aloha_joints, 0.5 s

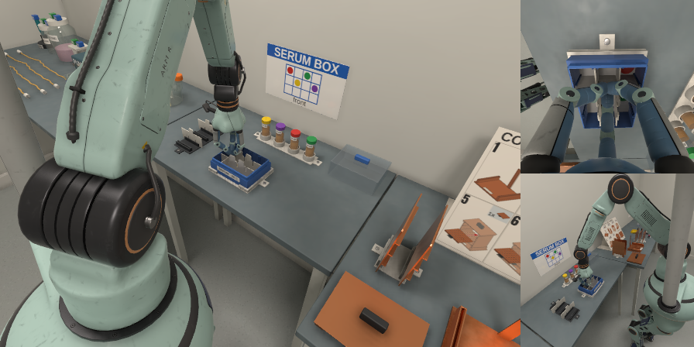R joints -35 34 109 -10 31 64, 371 275 63, 2 -1 -100, 94 -35 2, 0, tips 0 -6 145, 5 3 145, -7 5 145. Torso joints 281. Base. Camera -40 -302 601, 51 55 -67, 75 -66 3
[-0.618, 0.586, 1.906, -0.177, 0.538, 1.121, 0.00, 0.000, -0.006, 0.145, 0.005, 0.003, 0.145, -0.007, 0.005, 0.145, 0.281, 0.000, 0.000, 0.000]

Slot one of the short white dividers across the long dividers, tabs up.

[-0.618, 0.581, 1.908, -0.176, 0.542, 1.120, 0.04, 0.000, -0.012, 0.146, 0.010, 0.005, 0.146, -0.012, 0.007, 0.146, 0.281, 0.000, 0.000, 0.000]
